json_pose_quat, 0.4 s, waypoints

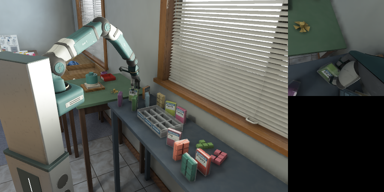R 668 -94 77, -33 -4 -94, 94 -4 -33, 19, tips 16 30 123, 21 64 125, 4 64 125. Base. Camera -582 -727 643, 84 37 -39, 41 -91 2
{"arm": {"position": [0.668, -0.094, 0.077], "rotation": [0.105, -0.708, -0.685, 0.134], "gripper": 0.019, "thumb": [0.016, 0.030, 0.123], "index": [0.021, 0.064, 0.125], "middle": [0.004, 0.064, 0.125]}, "base": [0.000, 0.000, 0.000]}

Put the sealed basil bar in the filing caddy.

{"arm": {"position": [0.659, -0.103, 0.144], "rotation": [0.103, -0.714, -0.680, 0.129], "gripper": 0.005, "thumb": [0.018, 0.054, 0.114], "index": [0.020, 0.046, 0.119], "middle": [0.005, 0.053, 0.121]}}
